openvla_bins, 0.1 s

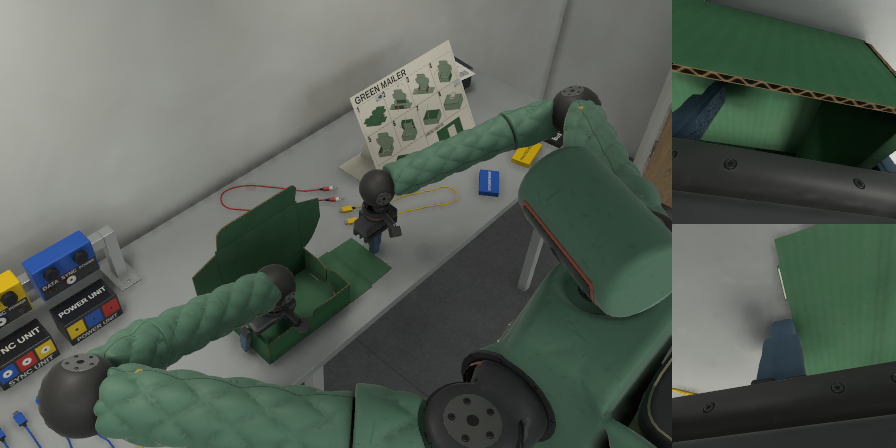R 99 62 1750, 0 71 70, -73 48 -49, 0. L -162 247 1559, -17 58 80, -73 47 -50, 109. Base. Camera 1296, 0 -71 -71

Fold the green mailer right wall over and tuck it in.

127 129 127 128 128 128 1 128 128 128 128 128 128 255 128 128 128
